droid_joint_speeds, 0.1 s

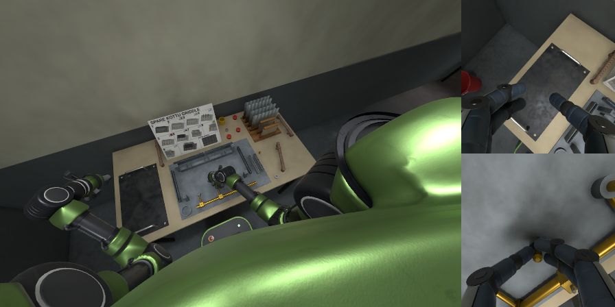R joints -21 -10 88 27 -45 136, 402 -63 47, 0 -1 -100, -63 -78 1, 6, tips 0 -14 144, 12 4 142, -12 14 146. L joints 33 1 126 36 -99 97, 481 414 356, 32 30 -90, 57 -82 -7, 30, tips 0 24 146, 12 -23 147, -12 -23 147. Torso joints 816. Base. Camera 92 -25 1003, 44 -19 -88, -39 -92 0

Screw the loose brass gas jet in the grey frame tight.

[-0.02, 0.37, -0.29, 0.12, -1.30, -1.55, 0.95, 0.000, 0.000, 0.000, 0.000, 0.000, 0.000, 0.000, 0.000, 0.000, 0.00, 0.00, 0.00, 0.00, 0.00, 0.00, 0.76, 0.000, 0.000, 0.000, 0.000, 0.000, 0.000, 0.000, 0.000, 0.000, 0.000, 0.000, 0.000, 0.00]
